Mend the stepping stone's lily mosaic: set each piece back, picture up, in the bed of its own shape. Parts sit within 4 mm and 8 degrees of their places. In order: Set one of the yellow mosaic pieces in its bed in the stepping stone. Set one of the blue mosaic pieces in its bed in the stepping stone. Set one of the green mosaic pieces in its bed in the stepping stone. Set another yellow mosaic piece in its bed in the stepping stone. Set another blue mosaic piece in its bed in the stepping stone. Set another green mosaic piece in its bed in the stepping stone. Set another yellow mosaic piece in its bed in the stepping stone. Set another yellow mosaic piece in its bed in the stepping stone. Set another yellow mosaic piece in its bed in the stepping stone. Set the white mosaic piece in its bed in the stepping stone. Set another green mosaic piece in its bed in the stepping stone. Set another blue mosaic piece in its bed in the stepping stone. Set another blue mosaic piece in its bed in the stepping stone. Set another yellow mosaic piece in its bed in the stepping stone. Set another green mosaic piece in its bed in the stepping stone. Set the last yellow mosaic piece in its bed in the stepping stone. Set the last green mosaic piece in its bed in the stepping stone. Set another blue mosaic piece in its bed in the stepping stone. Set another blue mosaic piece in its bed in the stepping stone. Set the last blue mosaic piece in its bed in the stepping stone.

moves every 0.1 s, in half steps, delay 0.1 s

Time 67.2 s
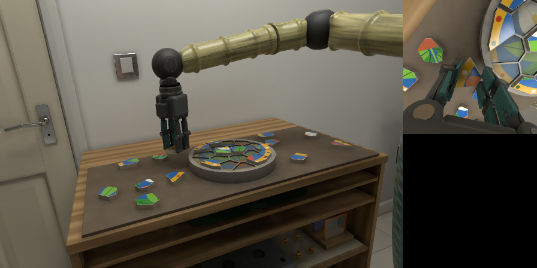C518 R477562439499600500573501432038e593489468

R610500543500572498500e612492525
R608500543500572498500
R608500543500570498500
R608500543500570498500
R597504538500564498500e605502505
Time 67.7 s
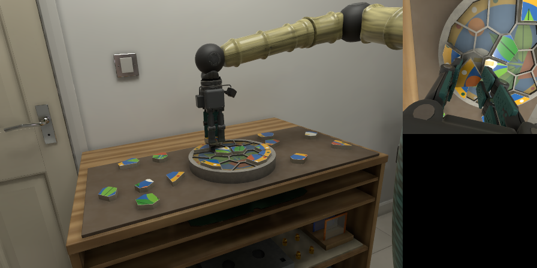C518 R509562452499600500509500400038e629485474

R587508535500556498500
R560510525500540498500
R533506513500524500500
R512504503500510500500
hold
